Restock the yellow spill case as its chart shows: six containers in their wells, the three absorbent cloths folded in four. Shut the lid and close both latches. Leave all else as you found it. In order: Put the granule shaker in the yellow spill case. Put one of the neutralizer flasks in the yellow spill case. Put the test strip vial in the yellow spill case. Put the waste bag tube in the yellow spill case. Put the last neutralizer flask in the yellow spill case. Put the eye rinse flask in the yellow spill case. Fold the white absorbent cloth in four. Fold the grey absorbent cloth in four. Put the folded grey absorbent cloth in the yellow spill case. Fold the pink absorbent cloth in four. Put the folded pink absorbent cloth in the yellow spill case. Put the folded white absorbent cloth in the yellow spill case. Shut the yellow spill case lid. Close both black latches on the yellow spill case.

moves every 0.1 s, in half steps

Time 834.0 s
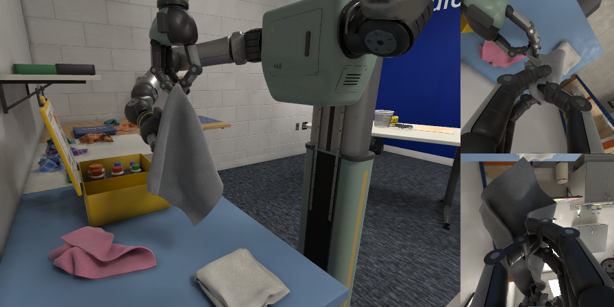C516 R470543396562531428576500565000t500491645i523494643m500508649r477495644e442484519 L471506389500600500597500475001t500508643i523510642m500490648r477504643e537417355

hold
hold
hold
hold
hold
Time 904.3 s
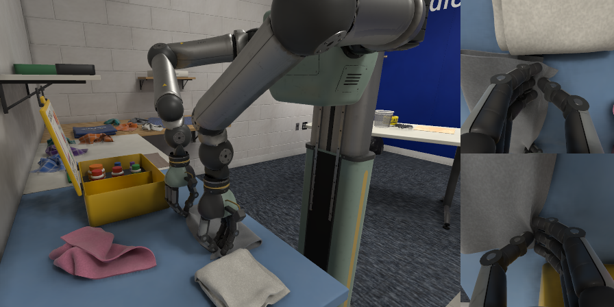C516 R462599434501600500422501438000t500487645i523501646m500503648r477499645e441484490 L491598388500600500416500446002t500510646i523498648m500490647r477495647e524481340

Rr500492496 Lt500489495i500506497m500505498r500504498
Rt500517491 Lt500482491i500510495m500510496r500507495
R500502502t500512494i500496498 Lt500476487i500512494m500513495r500511494
hold
R500502502 Lt500478488r500508496
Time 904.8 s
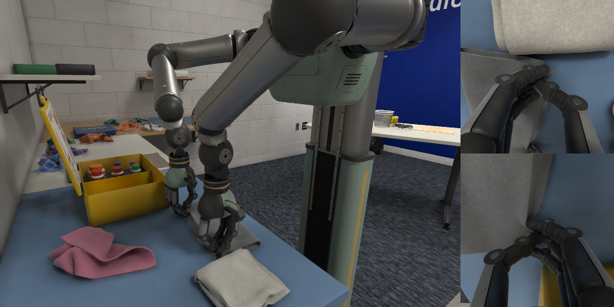C516 R462599434500600500422500438000t500495641i523496643m500505648r477491641e441485490 L491598388500600500416500446001t500507645i523508642m500488647r477499645e525481340

L504504499
hold
hold
R500504502
hold
hold
R500502502
hold
L504504499
R500504502
hold
R500502502
hold
hold
hold
R500504502
hold
hold
R500502502
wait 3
R500504502
hold
hold
R503500503 L504500501
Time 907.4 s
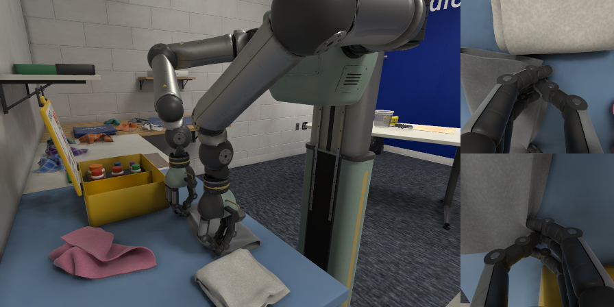C516 R462599434500600500422500438000t500495641i523496643m500505648r477491641e441485490 L491598388500600500416500446000t500506645i523510641m500488647r477499645e524481340

R505494503 L506496501
R505488505 L509490502t500480488
R508482506i500495498 L509484504m500515494
R510480506 L510482506
R509480504 L508480506t500485491
